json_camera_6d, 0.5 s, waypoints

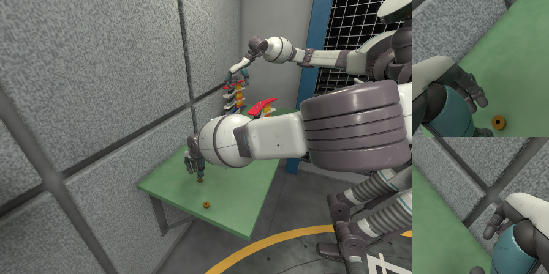R 190 -301 1119, 9 87 49, -99 2 15, 31, tips 24 22 136, 24 94 138, 9 54 93. L -44 167 856, 8 87 49, 56 37 -74, 36, tips 21 -30 153, 33 -86 155, 9 -87 155. Base. Camera 1422, -8 -87 -49
{"right": {"position": [0.190, -0.301, 1.119], "rotation": [-0.124, 0.495, -0.860, -0.988, 0.016, 0.151], "gripper": 0.031, "thumb": [0.024, 0.022, 0.136], "index": [0.024, 0.094, 0.138], "middle": [0.009, 0.054, 0.093]}, "left": {"position": [-0.044, 0.167, 0.856], "rotation": [0.823, -0.333, 0.461, 0.563, 0.366, -0.741], "gripper": 0.036, "thumb": [0.021, -0.030, 0.153], "index": [0.033, -0.086, 0.155], "middle": [0.009, -0.087, 0.155]}, "base": [0.000, 0.000, 0.000]}

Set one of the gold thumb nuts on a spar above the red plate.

{"right": {"position": [0.190, -0.301, 1.119], "rotation": [-0.124, 0.495, -0.860, -0.988, 0.016, 0.151], "gripper": 0.031, "thumb": [0.024, 0.022, 0.136], "index": [0.024, 0.094, 0.138], "middle": [0.009, 0.054, 0.093]}, "left": {"position": [-0.029, 0.194, 0.882], "rotation": [0.823, -0.328, 0.463, 0.563, 0.369, -0.740], "gripper": 0.036, "thumb": [0.021, -0.030, 0.153], "index": [0.033, -0.086, 0.155], "middle": [0.009, -0.086, 0.155]}, "base": [0.000, 0.000, 0.000]}
